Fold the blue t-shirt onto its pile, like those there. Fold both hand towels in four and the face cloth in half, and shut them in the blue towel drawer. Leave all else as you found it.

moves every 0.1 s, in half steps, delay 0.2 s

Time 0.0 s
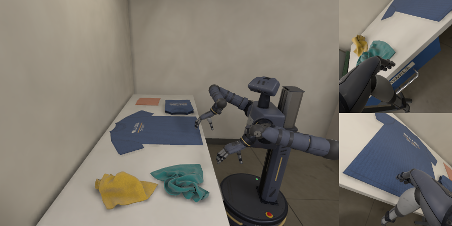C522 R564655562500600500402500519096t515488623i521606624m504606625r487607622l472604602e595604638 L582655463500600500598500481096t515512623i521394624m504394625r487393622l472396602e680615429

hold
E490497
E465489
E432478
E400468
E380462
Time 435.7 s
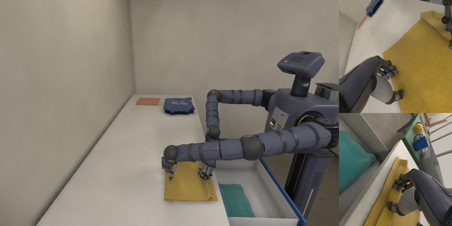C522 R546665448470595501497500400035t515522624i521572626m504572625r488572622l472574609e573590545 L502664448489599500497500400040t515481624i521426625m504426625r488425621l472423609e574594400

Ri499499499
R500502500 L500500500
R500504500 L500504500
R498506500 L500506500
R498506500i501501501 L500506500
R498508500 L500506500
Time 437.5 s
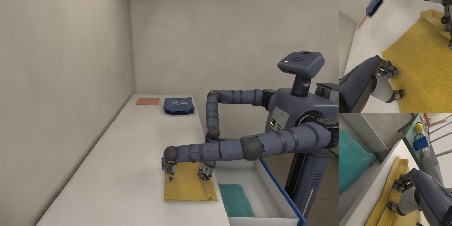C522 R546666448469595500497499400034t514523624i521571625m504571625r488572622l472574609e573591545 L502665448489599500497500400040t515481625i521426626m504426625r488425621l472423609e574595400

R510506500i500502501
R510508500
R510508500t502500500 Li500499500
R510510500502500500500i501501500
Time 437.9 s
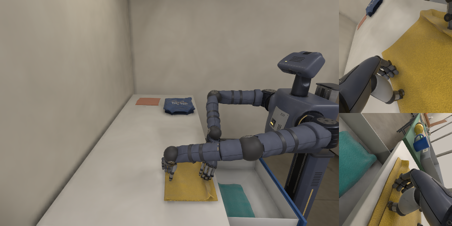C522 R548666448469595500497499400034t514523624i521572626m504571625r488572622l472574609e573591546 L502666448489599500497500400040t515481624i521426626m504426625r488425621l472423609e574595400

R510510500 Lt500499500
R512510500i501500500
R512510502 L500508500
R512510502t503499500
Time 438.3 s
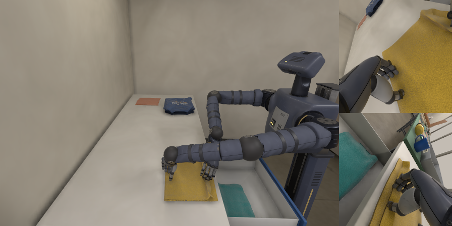C522 R550666448468595500497499400034t514523624i521572625m504571625r488572622l472574609e573592546 L502666448489599500497500400040t515481624i521426625m504426625r488425621l472423609e574595400

R510510500
R506510501t504499500
hold
Rt505500501m500499501
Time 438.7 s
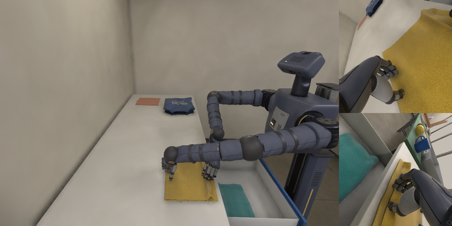C522 R551666448468595501497500400035t513522624i521572625m504571625r488572622l472574609e573593546 L502666448489599500497500400040t515480624i521426625m504426625r488425621l472423609e574595400

Rt506499501
R502500500i501499501 Li499499500
R506500501501500496500 Lt499500501m500499501
R506500501500500492500t505499500i501499500m500500499
R504496501500500490500
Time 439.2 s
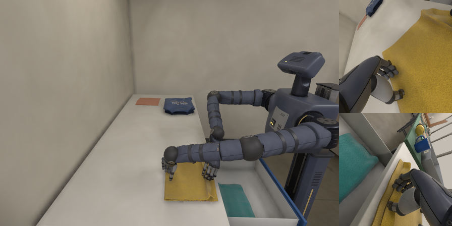C522 R552666448469595501497500400034t516522625i522571626m504571626r488572622l472574609e573592546 L502666448489599500497500400040t515480624i521426625m504426625r488425621l472423609e574595400

R496496501500500488500t503500500i500500499
R485494501501500486500 Li500498500
R480496500500500488500t498501500
R484500499498500489500t496500500i499500500e499494496 Lt500501499
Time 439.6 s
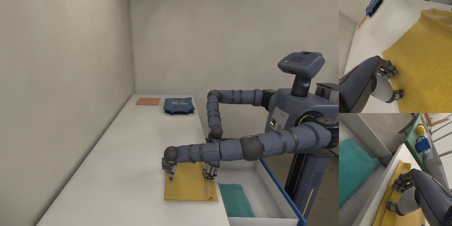C522 R551665448477597501497500400034t519522625i522571625m504571625r488572622l472574609e573590546 L502666448489599500497500400040t515480625i520426625m504425626r488425621l472423609e574595400

R490506500500500492500t496500500e499502494 Li501499500
R494508501 Lm500500499
R496508499500500498500t499500500
hold
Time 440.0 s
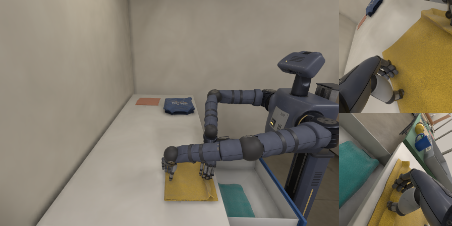C522 R549665448483599501497500400034t515522624i521571625m504571625r488572622l472574609e573590545 L502666448489599500497500400040t515480624i521425625m504425626r488425621l472423609e574595401

Lr500502500l500502500
Rm500501500 Lt500495500i500501500m500501500r500505500l500505500
Ri500501500 Lt501490499i500504500m500502500
R498504502 Lt501488498i500505500m500503500
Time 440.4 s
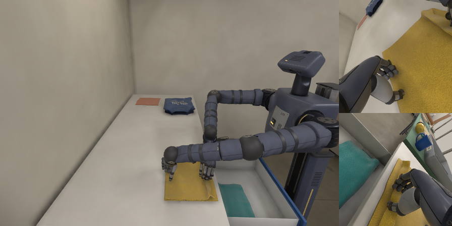C522 R549666448483599501497500400034t515522624i521571625m504571625r488572622l472574609e573591544 L502666448489599500497500400040t515480624i521426625m504426625r488427621l472425609e574595401

R498506502 Lt501492499m500503500r500502500l500502500
R498508500m500501501 L500508498t500497500m500503500r500502500l500503500
R498508500 L498510498t500501501r500503500l500503500
R498510500 Lt500502501r500503500l500503500
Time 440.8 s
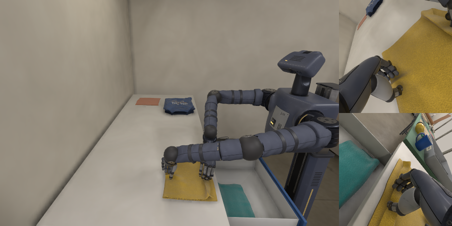C522 R549666448483599501497500400034t515522624i521571625m504571625r488572622l472574609e573591545 L502666448489599500497500400026t516471623i521429625m504429625r488431621l472429609e574595401

R498510502500500498500 L498510498m500501500r500503500
Lt500502500l500502500
Ri501501501
R498512500 Lt499503500
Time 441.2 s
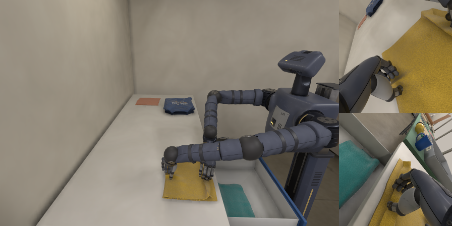C522 R549666448483599500497500400034t515522624i521571625m504571625r488572622l472574609e573591545 L502666448489599501497500400026t516471624i521430625m504430625r488434621l472432609e574595401

Rt500501500
Ri500501500
Lt500502501i500500501
hold
R498510502t500505500i500495500m500495500r500495500l500495500 Lt501492499i500505500m500503500
L499512496t502476492i500513496m500507498
Rt500505500i500495500m500495500r500495500l500495500 Lt505462483i499521493m500512496r500501500l500501500
Rt500505500i500494500m500495500r500495500l500495500 Lt505465481i499521492m500512496r500503500l500503500
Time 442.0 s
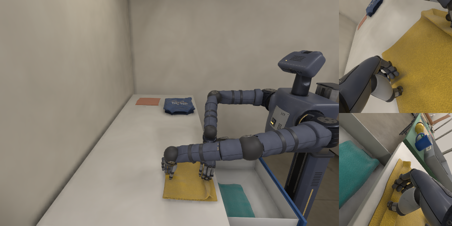C522 R549666448483599500497500400028t515525624i521568626m504568625r488568622l472570609e573591545 L502666448489599501497500400017t516466622i521435624m504433624r488435621l472433609e574595401

R500512502t501505500i500494500m500495500r500495500l500495500 Lt504472485
Rt501505500i500494500m500495500r500495500l500495500 Li500519493m501510497r500503500l500503500
Rt501506500i500494500m500495500r500495500l500495500 L496512497t505472484i500521493m501511497r500503500l500503500
Rt501506499i500494499m500495500r500495500l500495500 Lt505472483r500503500l500503500
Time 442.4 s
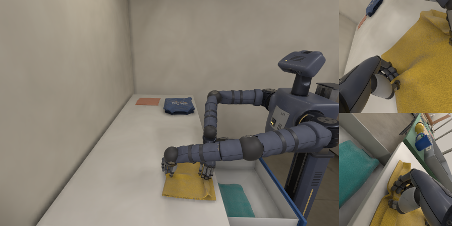C522 R549666448483599500497500400019t514528625i521562626m504562625r488563622l472564609e573591545 L502666448489599501497500400004t516457620i521437624m504438624r488438621l472436609e574595401

Rt501507499i500493499m500495500r500495500l500495500 Lt504471483i499522492m500512496r500503500l500503500
Rt501507499i500494499m500495500r500495500l500495500 Lt504470482i498522491r500503500l500503500
Rt501506500i500495500m500495500r500495500l500495500 Lt504469482i498523491m500512496r500503500
Rt501501500i500495500m500495500r500494500l501495500 Lm501512495l500502500
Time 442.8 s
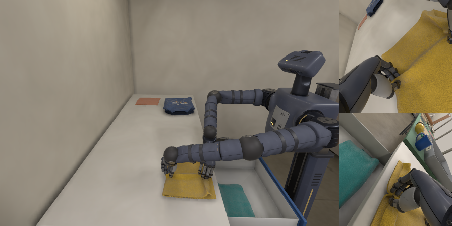C522 R549666448483599500497500400010t514532625i521556625m504557625r487557622l472558609e573591545 L502666448489599501497500400003t517457621i522438624m504440624r488442621l472440609e574595401

R498510502i500494500m500495500r500494500l501495500 Lt505468481r500502500l500502500
Ri500493499m500494500r500494499l500495500 Lt504467480i495522491m501512495r500502500l500502500
Ri500493498m500494499r500495499l500496500 L500514498498502498500l500502500
R500512502t501505499i499497499m500498499 Lt504467480m500513495
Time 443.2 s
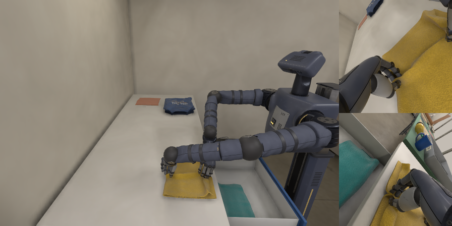C522 R549666448483599500497500400007t514530625i522552626m504552626r487551622l472552609e573591544 L501666448489599501497501400001t517457621i528442624m504441624r488444622l472442609e574595401

Rt503523493i498490496m501494497 Lt505467480i490517493r500502500l500502500
Rt505539483i498483491m501490494 L501514496m501514494
Rt508548473i498477487m501486492 Lt505466480i490518492r500502500l500502500
Ri498477487 L498514498t506466479i492520491m501514494
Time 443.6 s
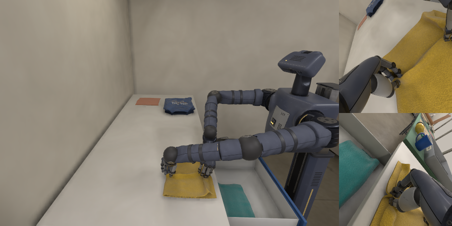C522 R549666448483599501497500400001t513533625i520547625m504551626r487548622l472549609e573591544 L502666448489599501496500400000t515456621i528444624m503441625r488447622l472445609e574596402

Rt508545474 Lm501515493r500501500
L500512498r500501500l500501500
Li497524489
L496512497r500501500
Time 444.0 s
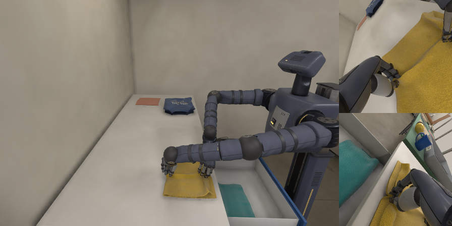C522 R548666448483599501497500400000t514535624i521547624m507551625r487548622l472549609e573591544 L502666448490599501496500400000t512455621i521442625m503441626r488448622l472446609e574595402

hold
R502512500r500499500 Lt508466479m501516493r500501500
L499514496
Ll500501500
Lt508465478r500501500
hold
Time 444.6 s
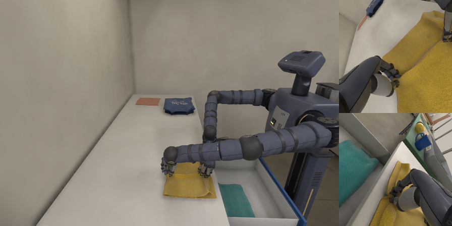C522 R548666448483599500497500400000t514535624i521547624m507551625r487548622l472549609e573591544 L502666448489599501496501400000t513455621i523442625m504441626r487448622l472446609e574595402

R502514500
Lm501517492
hold
hold
R502512500 Li496525488
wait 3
R502506500 L496508497
R502500500 L496502497
R500492500501500496500 L496494497498498500500
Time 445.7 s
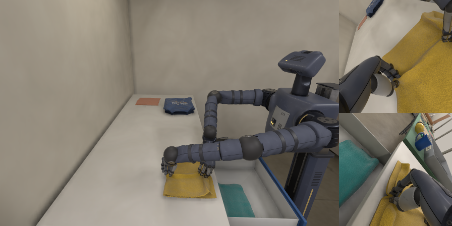C522 R548666448483599501497500400000t514535624i521547624m507551625r487548622l472549609e573591545 L502665448490599501496500400000t512455621i522442626m503441626r487449622l472447609e574595402

R500482500 L496484497
R502472500 L498474500
R502466500500500498500m498486493 L500468500r500501500
R500460500 L500460500
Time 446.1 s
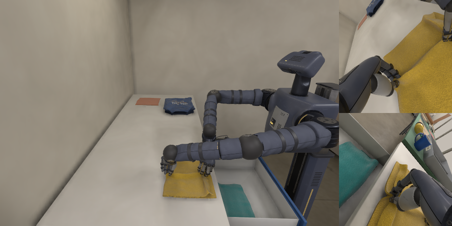C522 R548662448484599501497500400000t514536624i521547625m507551625r487547622l472549609e573590545 L501662448490599500497500400000t512455622i522442626m503441626r487449622l472447609e574593400

R500456500 L500456502
R500448500t507544474 L500448502
R502442498 L502442500
R502438498e504462503 L502436500
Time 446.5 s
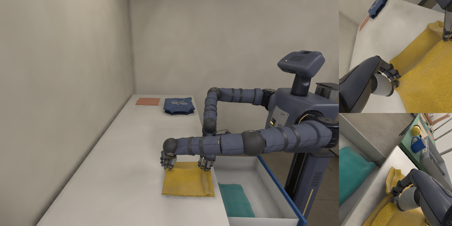C522 R548653448485599501497500400000t514536624i521547625m506551626r487547622l472549609e573585547 L501653448490599500497500400000t512455622i522442626m503441626r487450622l472447609e574587399

R502436498 L502436502
R502438500 L502438502
R502442502 L502442502
R502448502 L503448505
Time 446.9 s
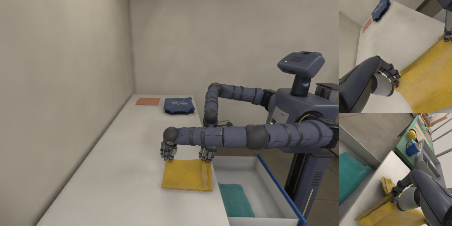C522 R549639448485599501497500400000t514536624i521547625m506551626r487547622l472549609e574578548 L502639448490599500497500400000t512455622i522442626m503441626r487450622l472447609e575580397

R504452501 L503450505
R504456503 L505456503498500500500
R504460503e505476503 L505460505
R505466503e505478503 L505468505
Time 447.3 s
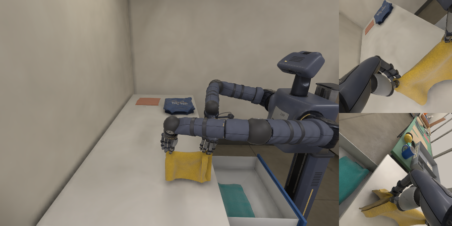C522 R549629449485599501497500400000t514536624i521547625m506551626r487547622l472549609e575573549 L502629449490599500497499400000t512455622i522442626m503441626r487450622l472447609e576574397

R505472503e504484501 L503472505
R502484502e502492500 L502484502
hold
hold
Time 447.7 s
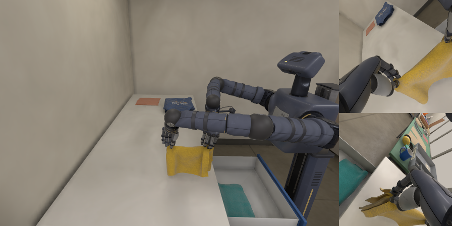C522 R550623449485599501497501400000t514536624i521547625m506551626r487547622l472549609e576570549 L503623450490599499497499400000t512455622i522442626m503441626r487450622l472447609e576571397

hold
hold
hold
hold
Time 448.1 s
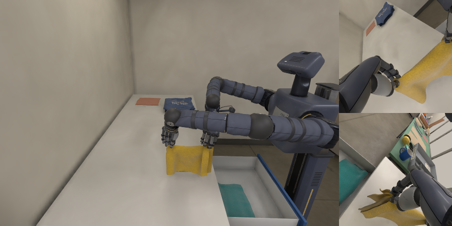C522 R550623449485599501497501400000t514536624i521547625m506551626r487547622l472549609e576570549 L503623450490599499497499400000t512455622i522442626m503441626r487450622l472447609e576571397

hold
hold
hold
hold
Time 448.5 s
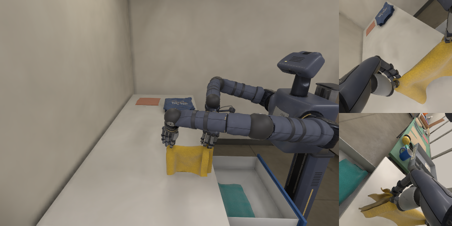C522 R550623449485599501497501400000t514536624i521547625m506551626r487547622l472549609e576570549 L503623450490599499497499400000t512455622i522442626m503441626r487450622l472447609e576571397

hold
hold
hold
hold
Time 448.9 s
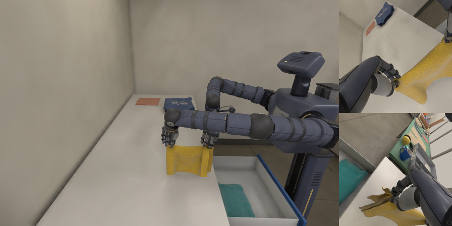C522 R550623449485599501497501400000t514536624i521547625m506551626r487547622l472549609e576570549 L503623450490599499497499400000t512455622i522442626m503441626r487450622l472447609e576571397

hold
hold
hold
hold
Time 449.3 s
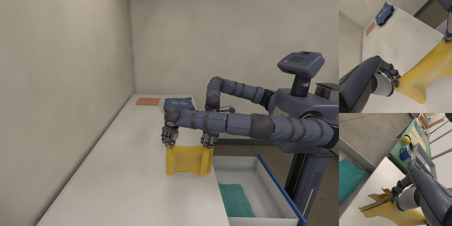C522 R550623449485599501497501400000t514536624i521547625m506551626r487547622l472549609e576570549 L503623450490599499497499400000t512455622i522442626m503441626r487450622l472447609e576571397

hold
hold
hold
hold
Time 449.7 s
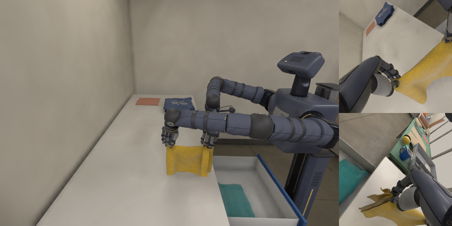C522 R550623449485599501497501400000t514536624i521547625m506551626r487547622l472549609e576570549 L503623450490599499497499400000t512455622i522442626m503441626r487450622l472447609e576571397

hold
B498500500
B489500500
B476500500
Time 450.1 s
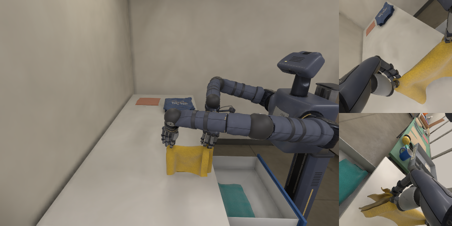C522 R550623449485599501497501400000t514536624i521547625m506551626r487547622l472549609e576570549 L503623450490599499497499400000t512455622i522442626m503441626r487450622l472447609e577571397

B462500500
B451500500
B443500500
B439500500
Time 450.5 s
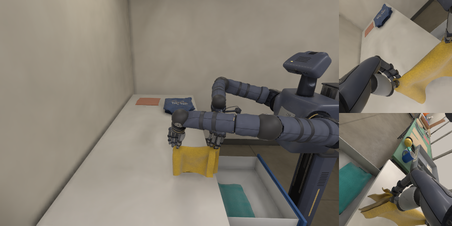C522 R564623449486599501497501400000t514536624i521547625m506551626r487547622l472549609e591570549 L517624450490600499497499400000t512455622i522442626m503441626r487450622l472447609e591571397

Ri497476486 B439500500
B443500500
B451500501
B461500501
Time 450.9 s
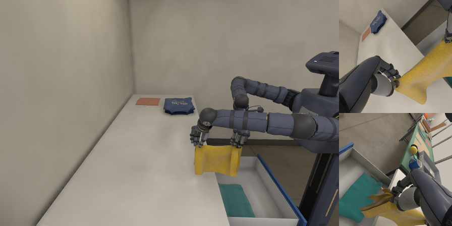C522 R591623449485599501497501400000t514536624i521547625m506551626r487547622l472549609e617570549 L544623450490599499497499400000t512455622i522442626m503441626r487450622l472447609e617571397

B474500500
B488500500
hold
hold
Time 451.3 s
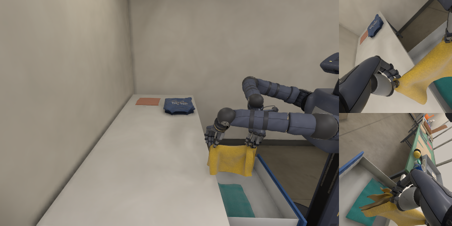C522 R603622449485599501497501400000t514536624i521547625m506551626r487547622l472549609e628570549 L557622450489599499497499400000t512455622i522442626m503441626r487450622l472447609e628571397

hold
hold
hold
hold
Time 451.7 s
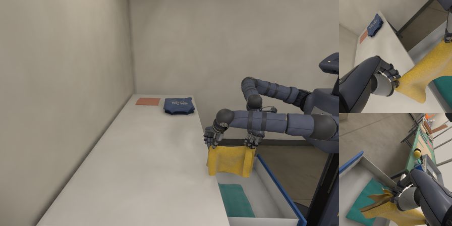C522 R602623449485599501497501400000t514536624i521547625m506551626r487547622l472549609e629570549 L555623449490599499497499400000t512455622i522442626m503441626r487450622l472447609e629571397

hold
hold
hold
hold
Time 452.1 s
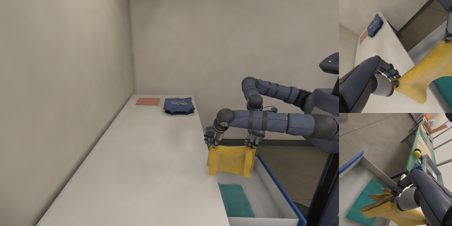C522 R602623449485599501497501400000t514536624i521547625m506551626r487547622l472549609e629570549 L555623449490599499497499400000t512455622i522442626m503441626r487450622l472447609e629571397

hold
hold
hold
hold
hold
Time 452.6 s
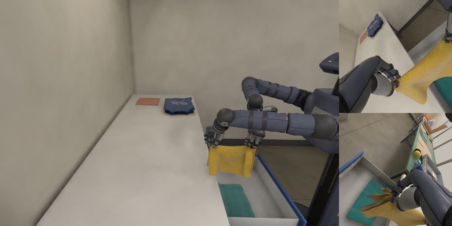C522 R602623449485599501497501400000t514536624i521547625m506551626r487547622l472549609e629570549 L556623450490599499497499400000t512455622i522442626m503441626r487450622l472447609e629571397

hold
hold
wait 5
R509500504502500500500 L509500504502500500500
R519500508 L519500508504500501500
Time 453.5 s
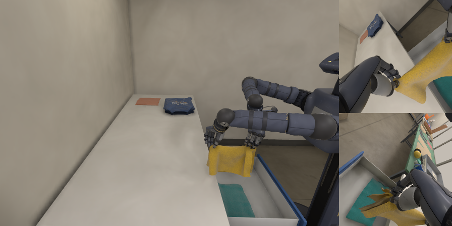C522 R602623449485599501497501400000t514536624i521547625m506551626r487547622l472549609e629570549 L556623450490599499497499400000t512455622i522442626m503441626r487450622l472447609e629571397

R524500511504500501500 L524498511504500501500
R526500513506500499500 L526498513506500499500
R527500516506500499500 L528500514506500499500
R529500518506500499500 L529500516508500500500
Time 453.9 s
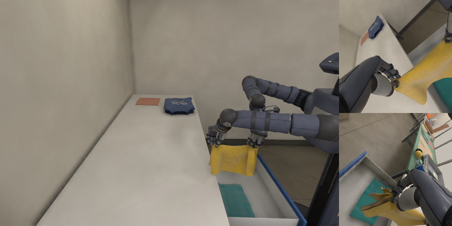C522 R607623451485599504497503400000t514536624i521547625m506551626r487547622l472549609e630568551 L560623452490599503497502400000t512455622i522442626m503441627r487450622l472447609e631570392

R533502519508500500500 L531500520508500500500
R535502521510500500500 L532500523510500500500
R532502523510500500500e510476510 L532500525510502500500
R531502527510500500500 L532502525510502500500
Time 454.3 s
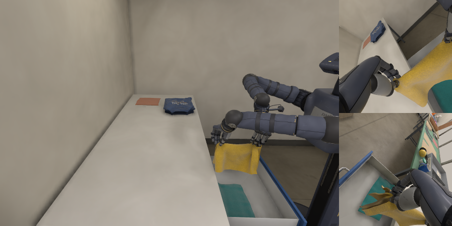C522 R614623455485598510497509400000t514536624i521547625m506551626r487547622l472549609e631565553 L567623456490599509497508400000t512455622i522442626m503441627r487450622l472447609e633569386

R533504529512502500500 L533504529512500500500l500501500
R535506531513500498500 L535506531515500499500
R536510534515500499500 L536510536515500499500
R535514540516500499500 L533514537515500499500
